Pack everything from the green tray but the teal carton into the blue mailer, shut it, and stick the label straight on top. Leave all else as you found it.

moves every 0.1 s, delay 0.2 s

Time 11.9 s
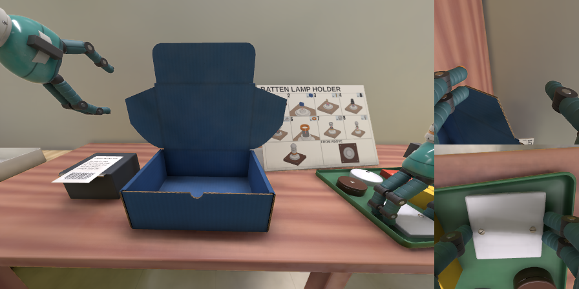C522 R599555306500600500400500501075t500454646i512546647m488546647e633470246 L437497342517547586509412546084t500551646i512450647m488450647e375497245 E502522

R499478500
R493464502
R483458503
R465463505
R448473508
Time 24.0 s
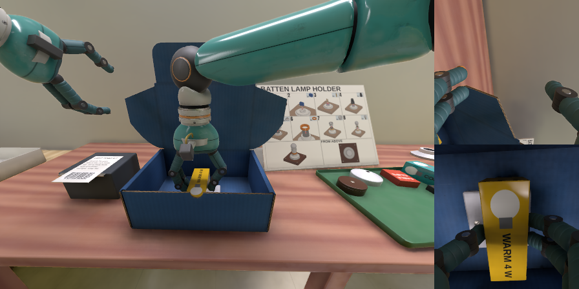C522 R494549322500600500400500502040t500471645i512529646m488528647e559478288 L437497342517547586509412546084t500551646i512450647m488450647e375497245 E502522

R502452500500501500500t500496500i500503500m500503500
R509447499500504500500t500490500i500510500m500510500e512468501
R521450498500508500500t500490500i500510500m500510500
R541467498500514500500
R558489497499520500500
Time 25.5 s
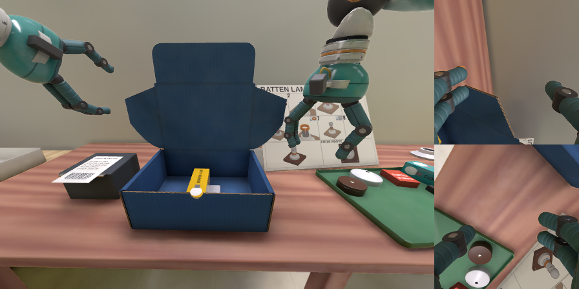C522 R562527323500600500443500582068t500457645i512542646m488542647e615465269 L437497342518547586509412546084t500551646i512450647m488450647e375497245 E502522

R552526510500525500500e513506487
R543526509500520500500
R527525505500512500500
R511520502500505499500
R502512501
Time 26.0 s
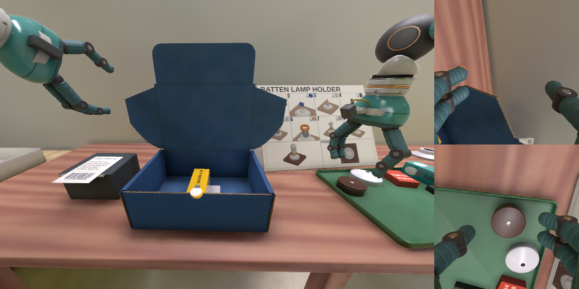C522 R590541328499600500483500599068t500457645i512542646m488542647e621470262 L437497342517547586509412546084t500551646i512450647m488450647e375497245 E502522

hold
hold
hold
R498510501t500499500i500501500m500501500
R497520502
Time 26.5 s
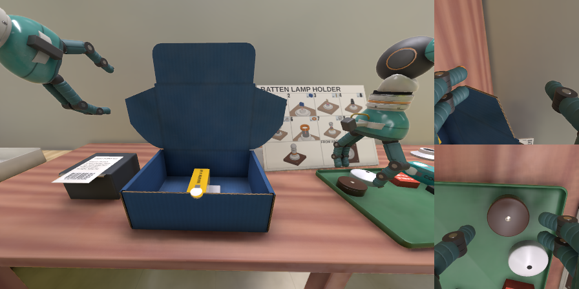C522 R591545329500600500485500599068t500457645i512542646m488542647e621471263 L437497342517547586509412546084t500551646i512450647m488450647e375497245 E502522

R498523502
R499519501
R500512500
hold
hold
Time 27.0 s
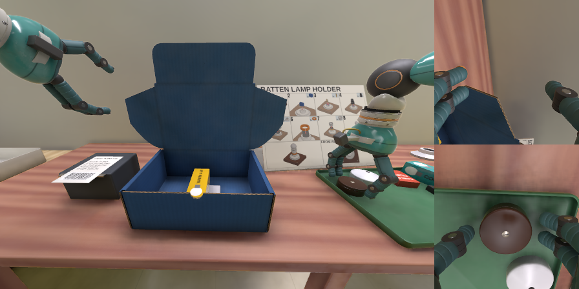C522 R590554329501600500485500599069t500456645i512542646m488542647e619476264 L437497342517547586509412546084t500551646i512450647m488450647e375497245 E502522

Rt500504500i500496500m500496500
Rt500512500i500488500m500488500
Rt500512500i500488500
Rt500511500i500489500m500489500
Rt500503499i500498499m500498499
Rt500507498i500497499m500495498
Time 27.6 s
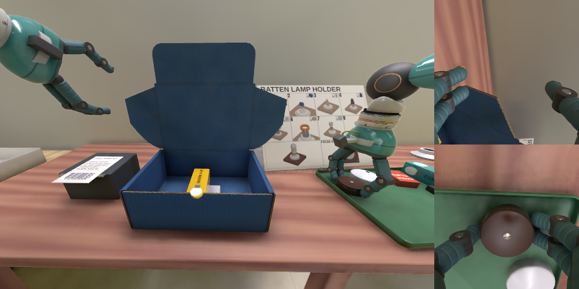C522 R590554329500600500485500599051t500465646i512532647m488534647e619476264 L437497342517547586509412546084t500551646i512450647m488450647e375497245 E502522

Rt500512497i500494498m500491498
Ri500493499
Rt500512498i500491499m500489499
hold
Rm500489498
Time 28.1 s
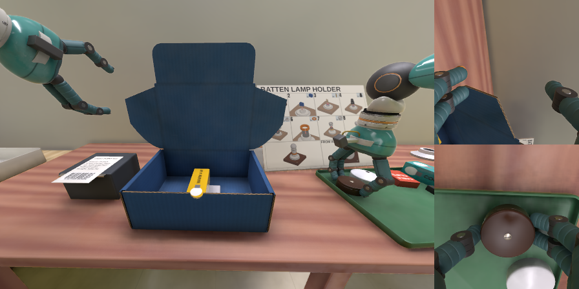C522 R590554329501600500485500599049t500467645i512532646m488534646e619476264 L437497342517547586509412546084t500551646i512450647m488450647e375497245 E502522

hold
hold
R500490500
R499479500
R494465498500501501500
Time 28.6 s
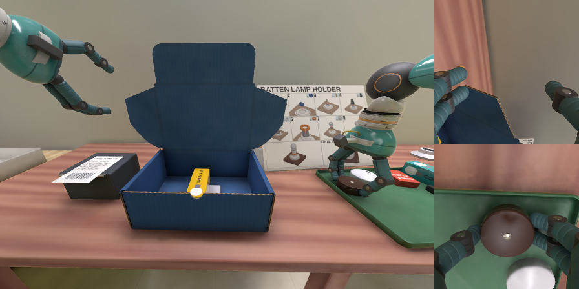C522 R590553329501600500485500599049t500466645i512532646m488533647e619476264 L437497342517547586509412546084t500551646i512450647m488450647e375497245 E502522

R485458495500502501500e502478499
R467461492500503500500e497479504
R450472487500504500500e490487510
R441480484500505500500e485493515
R440480485500506500500e481493518
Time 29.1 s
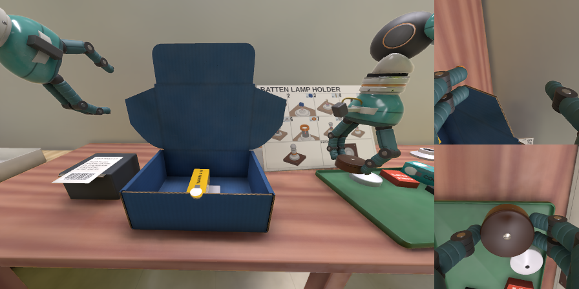C522 R580536327500600500488500599049t500466645i512532646m488533647e620467264 L437497342517547586509412546084t500551646i512450647m488450647e375497245 E502522

R439486484499505500500e476496521
R439488484500505500500
R438489486500505500500
R437492489500505500500
R435494495500504501500
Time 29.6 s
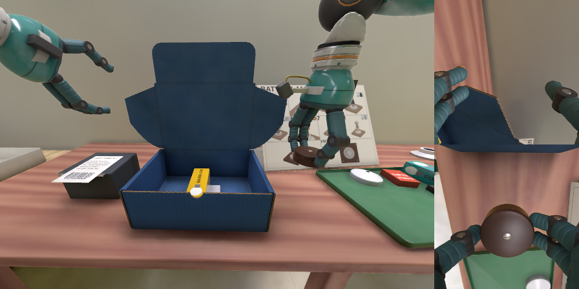C522 R547527318500600500498500600049t500466645i512532646m488533647e609464273 L437497342517547587509412546084t500551646i512450647m488450647e375497245 E502522

R436497500e449500522
R436500505e444500520
R436500509e440501516
R436502510e437502511
R437500511
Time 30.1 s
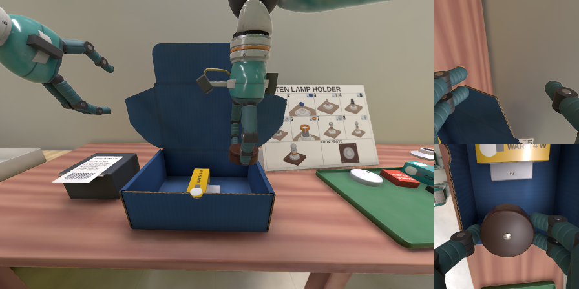C522 R513525318500600500502500600049t500466645i512532646m488533647e583465286 L437497342517547586509412546084t500551646i512450647m488450647e375497245 E502522

R437503510
R440509509
R459528507500500500500
R480548504
R495554502
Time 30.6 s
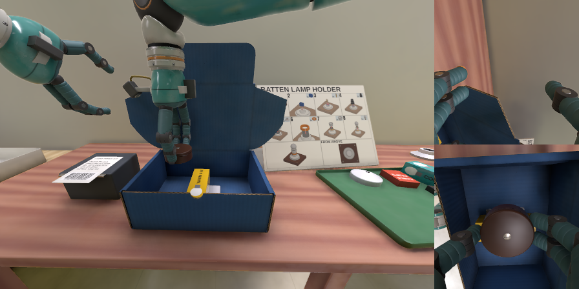C522 R479531324500600500502500600049t500466645i512532646m488533647e543469286 L437497342517547586509412546084t500551646i512450647m488450647e375497245 E502522

R499546501e496523497
R500533501e498515498
R500521500e499511498
R500512500e500506498
R501509500e499504498
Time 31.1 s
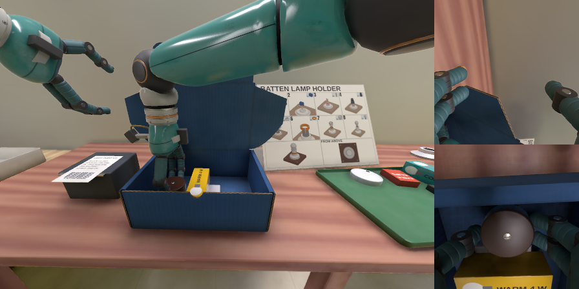C522 R477552324500600500502500600049t500466645i512532646m488533647e539480284 L437497342517547586509412546084t500551646i512450647m488450647e375496245 E502522

hold
hold
hold
hold
R500499500t500510498i500494499m500492499
R500498500t500503500i500498500m500497500
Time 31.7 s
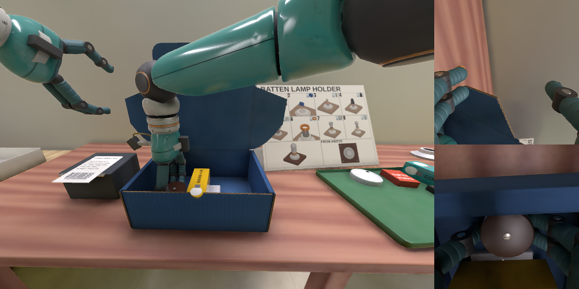C522 R478554324500600500502500600049t500466645i512532646m488533647e538481284 L437497342517547586509412546084t500551646i512450647m488450647e375497245 E502522

R500497500t500499500i500501500m500501500
R500496500t500498500i500502500m500502500
R500490500t500497500i500503500m500503500
R500481500t500496500i500504500m500504500
R500466500t500495500i500507500m500505500
R501453500
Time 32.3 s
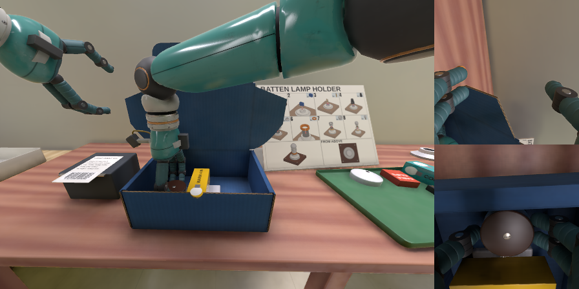C522 R477552324500600500502500600054t500464646i512534647m488535647e539480284 L437497342517547586509412546084t500551646i512450647m488450647e375497245 E502522

R504443500500499500500
R511441498500496500500t500496500i500504500m500503500e517466505
R529452495500489500500t500492500i500507500m500507500e536471507
R548467492500481500500t500493500e554481506
R560485490499476500500e564493503
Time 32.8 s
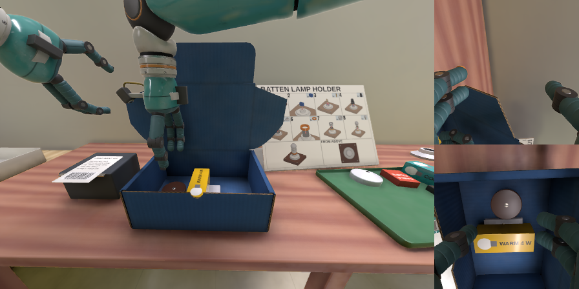C522 R481524323500600501498499600066t500458646i512541647m488541647e549463288 L437497342517547587509412546084t500551646i512450647m488450647e375497245 E502522

R564494489499474500500e566497498
R565501490499474499500
R565501493500474499500
R566503499500474499500
R565505504499475500500
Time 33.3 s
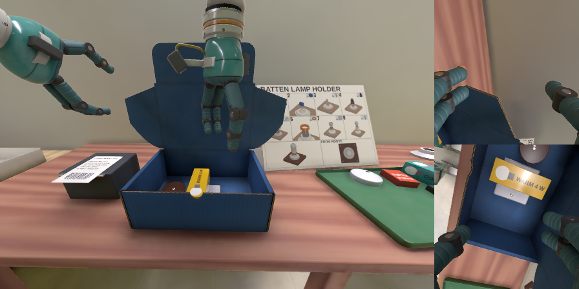C522 R513518318500600500455499589077t500452646i512546647m488546647e584462285 L437497342518547586509412546084t500551646i512450647m488450647e375497245 E502522

R565507509499475500500
R563508513500476499500e539500479
R562510517500477499500e533500480
R561511518500477499500e528502481
R561513518500477500500e524505482
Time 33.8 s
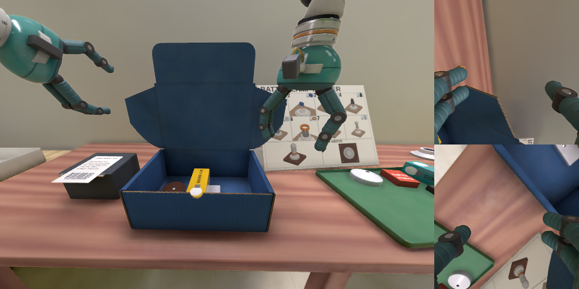C522 R544521321499600500423499563077t500452646i512546647m488546647e604463276 L437497342518547586509412546084t500551646i512450647m488450647e374497245 E502522

R561514518500477500500e520505483
R560518517500477499500e515507486
R559519517500477499500e512508490
R559520518500477500500e508509493
R559522517500478500500e504510496
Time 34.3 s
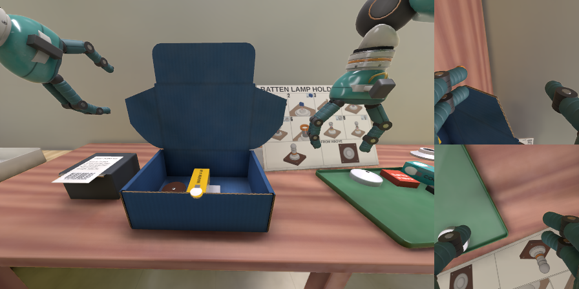C522 R580529331500600500403500522077t500452646i512547647m488546647e618467266 L437497342517547587509412546084t500551646i512450647m488450647e375497245 E502522

R553520515501480500500
R543523512501483499500
R526523508500489499500
R510519504
R502511502
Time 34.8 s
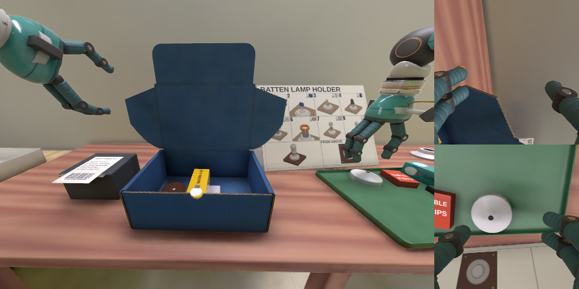C522 R606539338499600500401499490077t500452646i512547647m488546647e618472266 L437497342517547586509412546084t500551646i512450647m488450647e375497245 E502522

hold
hold
hold
R502506499
R504512499
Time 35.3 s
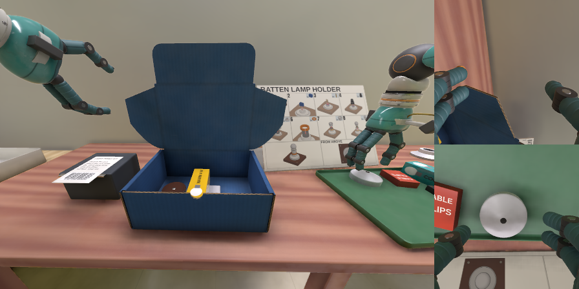C522 R609545340500600500401500486077t500452646i512547647m488546647e617475267 L437497342517547586509412546084t500551646i512450647m488450647e375497245 E502522

R503518500
R501520501
R501518500
R500513500
R500506500
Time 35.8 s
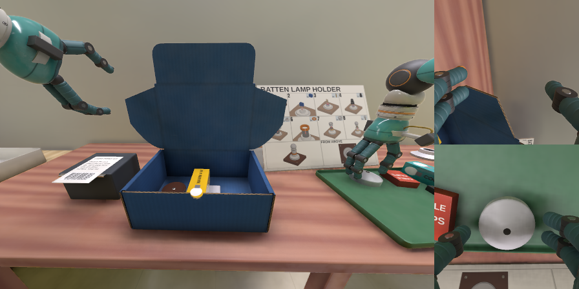C522 R610553339500600500401500486077t500452646i512547647m488546647e616479267 L437497342517547586509412546084t500551646i512450647m488450647e375497245 E502522

hold
hold
Rt500505500i500496500m500496500
R500501500t500513500i500488500m500489500
Rt500512500i500488500m500489500
R500500500t500510500i500489500m500489500
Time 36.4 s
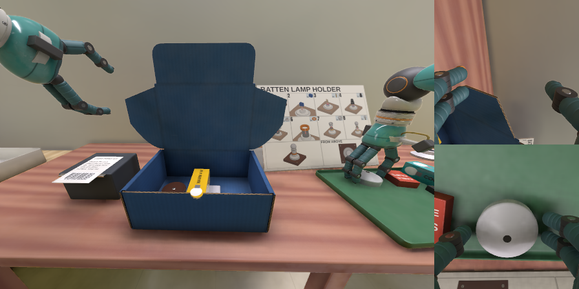C522 R610555339500600500401500486069t500457646i512543647m488543647e615480267 L437497342517547586509412546084t500551646i512450647m488450647e375497245 E502522

Rt500503499i500498499m500497499
Rt500508498i500496499m500495499
Rt500513498i500493499m500492499
Rt500512498i500492499
Rt500513498i500490499m500489499
Ri500489499
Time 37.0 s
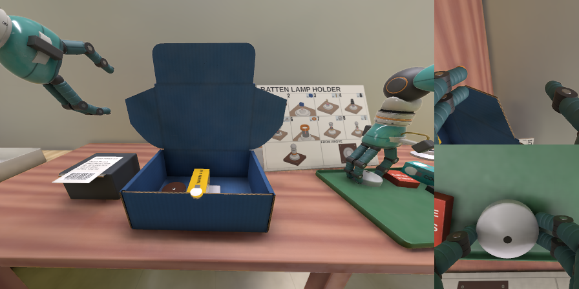C522 R610555339500600500401500486058t500462645i512537646m488538647e615480267 L437497342517547586509412546084t500551646i512450647m488450647e375497245 E502522

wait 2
R500490500
R499477500500499500500
R492463498501497500500e508478496
R482457494500494500500e509475495
R465461489500488500500e507479495
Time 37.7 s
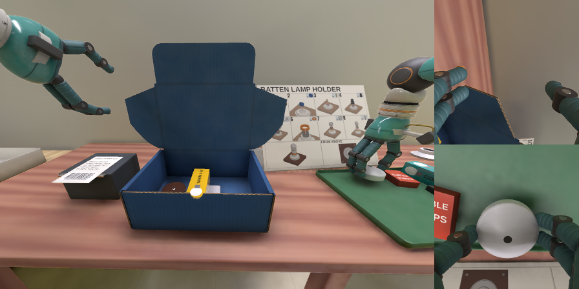C522 R609546339500600500401500484058t500462645i512537647m488538647e617475266 L437497342517547586509412546084t500551646i512450647m488450647e375497245 E502522

R448472485500483500500e503486498
R440476482500481500500e498488502
R439480481499480500500e494491507
R439481482500480500500e489493510
R438484482499480500500e485495513
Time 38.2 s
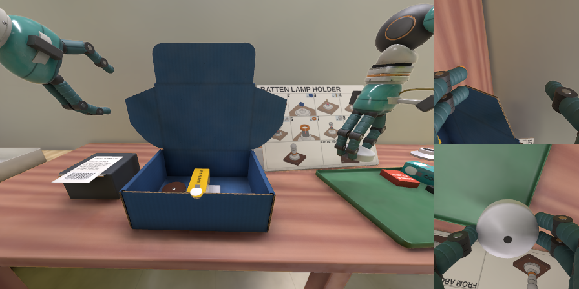C522 R583530331500600501410501456058t500462645i512537647m488538647e618466266 L437497342517547587509412546084t500551646i512450647m488450647e375497245 E502522

R437483482500480501500e481494516
R437489481499480501500e477498519
R436490483500480500500e472498521
R436491485500480500500e466498522
R435494488499480500500e459500523
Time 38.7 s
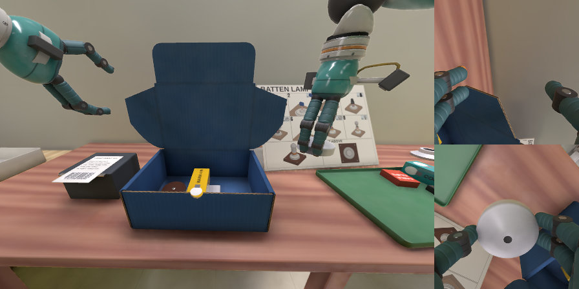C522 R549523322500600501433501426058t500462645i512537647m488538647e607464275 L437497342517547586509412546084t500551646i512450647m488450647e375497245 E502522

R434495493499480501500e453500523
R433497498500480501500
R433499502500481500500
R433500505500481500500
R433501507500481501500
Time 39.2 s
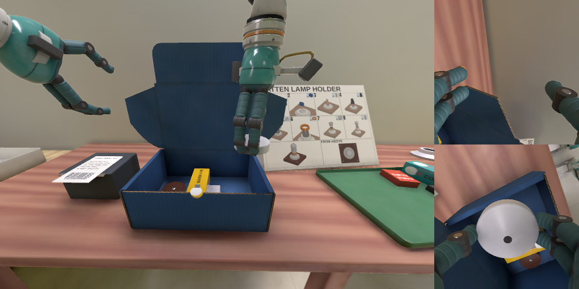C522 R514521319500600500464500407058t500462645i512537647m488538647e581464286 L437497342517547586509412546084t500551646i512450647m488450647e375497245 E502522

R434502507501481501500
R437506507501482500500
R454525505500487500500e450510494
R473546503500493501500e470521494
R490554502
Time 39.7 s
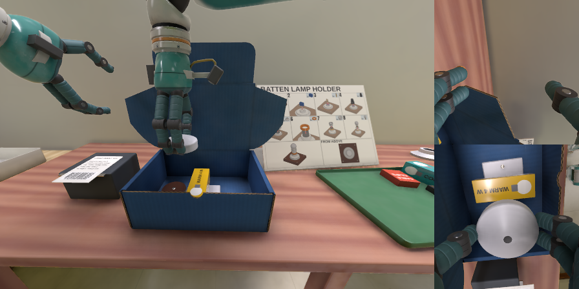C522 R483523322500600499494499400058t500462645i512537647m488538647e552466288 L437497342517547586509412546084t500551646i512450647m488450647e375497245 E502522

R498548501
R501535500
R500523500501500500500
R500514501
R500510500
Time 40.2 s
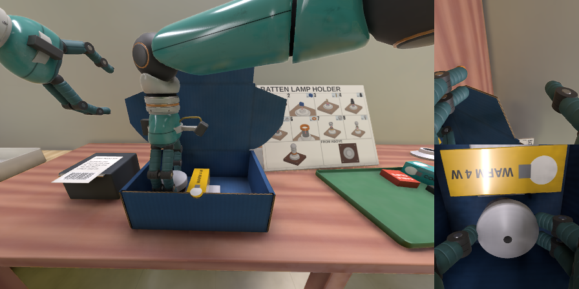C522 R479547323500600500497500400058t500462645i512537647m488538647e542479285 L437497342517547586509412546084t500551646i512450647m488450647e375497245 E502522

hold
hold
hold
R500499500t500510499i500492499m500492499
R500498500t500503500i500497500m500497500
R500497500t500499500i500501500m500501500
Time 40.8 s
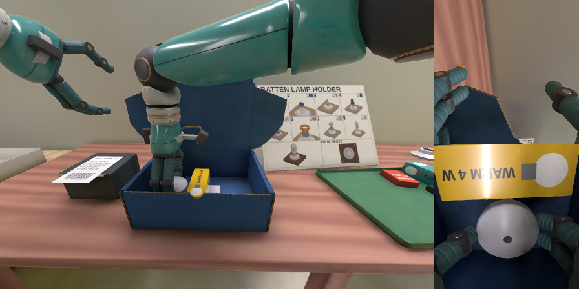C522 R479550323500600500497500400058t500462645i512537647m488538647e542480285 L437497342517547586509412546084t500551646i512450647m488450647e375497245 E502522

R500496500t500498500i500502500m500502500
R500490500t500497500i500504500m500504500
R500482500t500496500i500504500m500504500
R500467500t500494500i500506500m500505500
R502453500t500503500i500497500m500496500
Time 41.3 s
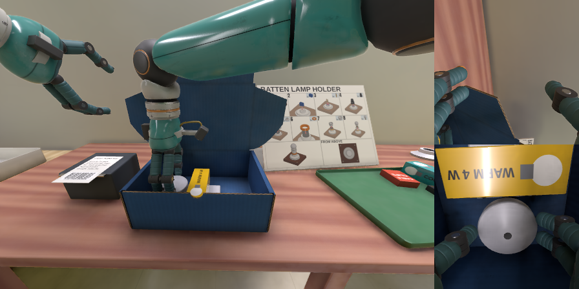C522 R479545323500600500497500400065t500458646i512540647m488541647e543478286 L437497342517547586509412546084t500551646i512450647m488450647e375497245 E502522

R509446500500504500500i500496500m500497500e513468505
R519450499500508500500t500503500i500497500e522469505
R539468499500517500500t500502500i500498500m500498500
R557488498499524500500t500507499i500495499m500494499
R566499498499528500500t500502500i500498500m500499500
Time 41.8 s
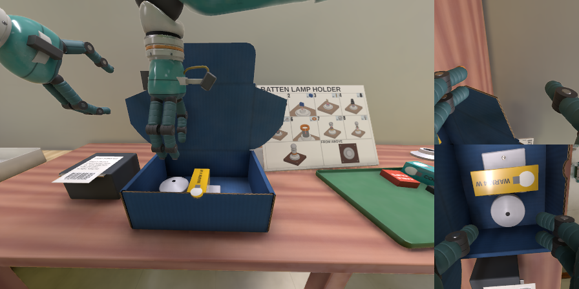C522 R484522322499600501489501401062t500460646i512539647m488540647e549466288 L437497342518547587509412546084t500551646i512450647m488450647e375497245 E502522

R566499499500528500500t500507499i500495499m500495499e563499495
R565500500500527500500t500498500i500501500m500501500e559497490
R565501502499525500500e555499486
R565502505499523500500m500501500e550500483
R565504507499522499500e546500480
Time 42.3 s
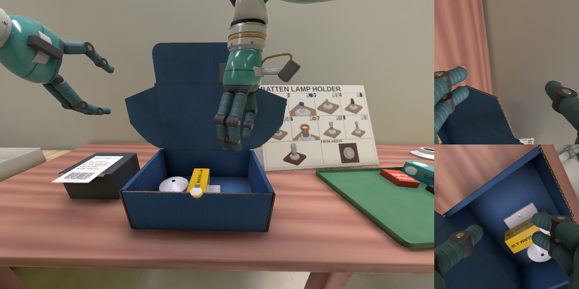C522 R519521322499600501443500418054t500465645i512535646m488536646e581464286 L437497342518547586509412546084t500551646i512450647m488450647e375497245 E502522

R564505508499520499500e541500479
R563505509500518500500e538500478
R564506510500518500500e534500478
R563506511500518500500e530500479
R564507511500518500500e526500479
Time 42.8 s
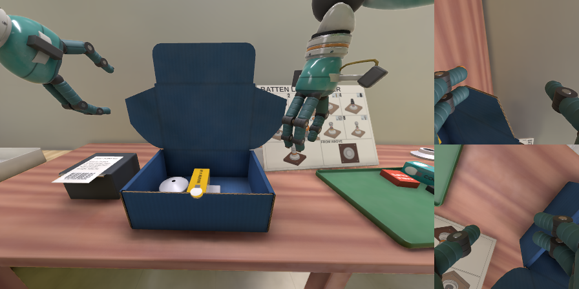C522 R553523325499600500416500445057t500462645i512537646m488537646e606465275 L437497342518547586509412546084t500551646i512450647m488450647e375497245 E502522

R563509510500518500500e522501481
R563509510500518499500
R563512510499518499500
R563512511500518500500
R563512510500518500500
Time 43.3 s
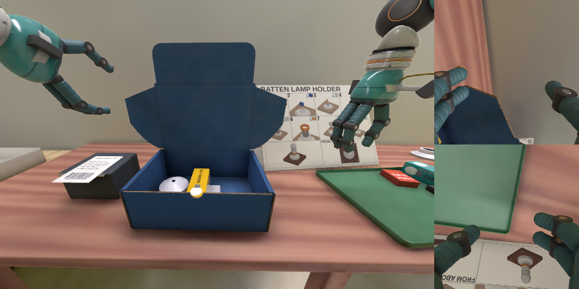C522 R588528331500600500403500476057t500462645i512537646m488537646e619465265 L437497342517547586509412546084t500551646i512450647m488450647e375497245 E502522

R563513510500517499500
R561513510500517499500
R555515509501516500500e495507505
R546516508501513500500e491507508
R529517505500508499500e491509508
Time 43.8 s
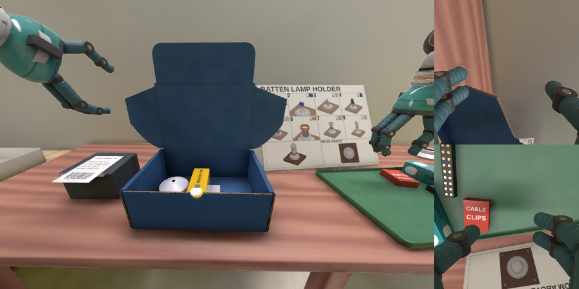C522 R621534336499600499400499509057t500462645i512537646m488537646e622469262 L437497342517547586509412546084t500551646i512450647m488450647e375497245 E502522

R512519502500504499500
R503512501
hold
R500500500
hold
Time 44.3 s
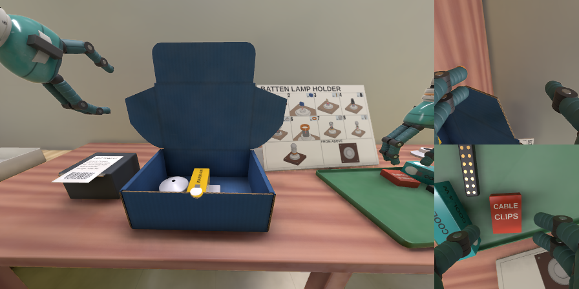C522 R632542338500600500402500520057t500462645i512537646m488537646e619473265 L437497342517547586509412546084t500551646i512450647m488450647e375497245 E502522

hold
R499507500
R500514500
R500522499
R500525500
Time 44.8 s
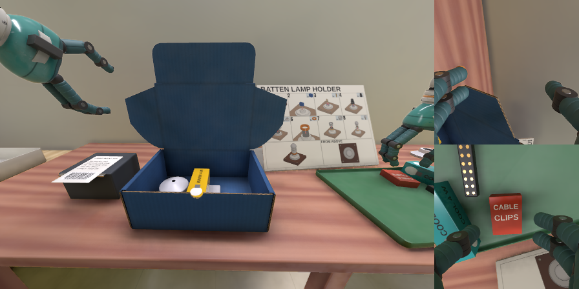C522 R632544338500600500402500519057t500462645i512537646m488537646e619474265 L437497342517547586509412546084t500551646i512450647m488450647e375497245 E502522

R500522499
R500515500
R501508500
R500503500
hold
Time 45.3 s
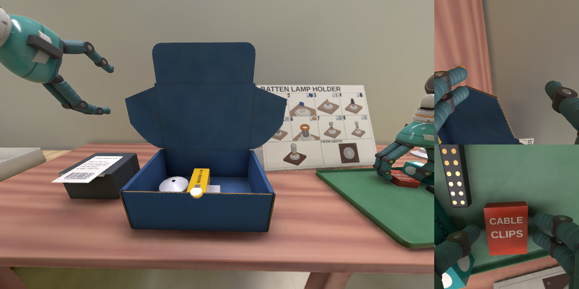C522 R632554338500600500402500519057t500462645i512537646m488537646e616480266 L437497342517547586509412546084t500551646i512450647m488450647e375497245 E502522

Rt500504500i500496500m500496500
Rt500512500i500488500m500488500
hold
Rt500511500i500488500m500489500
Rt500501500i500499500m500499500
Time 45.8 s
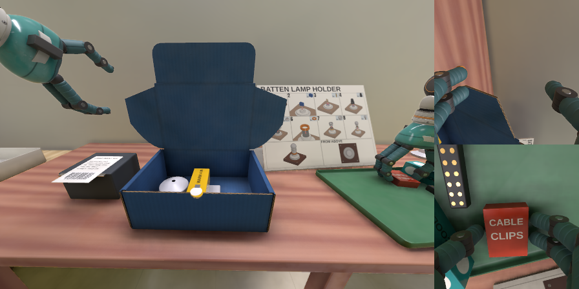C522 R632554338500600500402500519044t500469645i512531646m488530647e617480266 L437497342517547586509412546084t500551646i512450647m488450647e375497245 E502522

Rt500505498i500498499m500497499
Rt500508497i500496498m500495498
hold
Rt500509498i500493498m500492498
Ri500493499
hold
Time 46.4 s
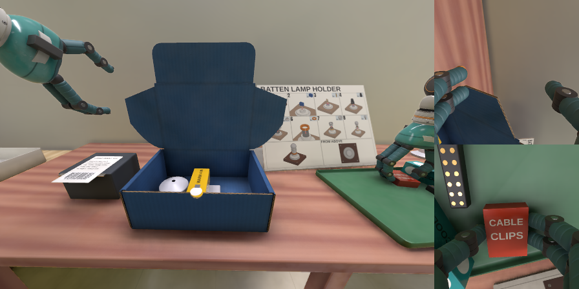C522 R632554338500600500402500519040t500472645i512529646m488528646e617480266 L437497342517547586509412546084t500551646i512450647m488450647e375497245 E502522

R500498500
R500489500
R499478500
R493464498500503500500
R483456494499507500500e514473489
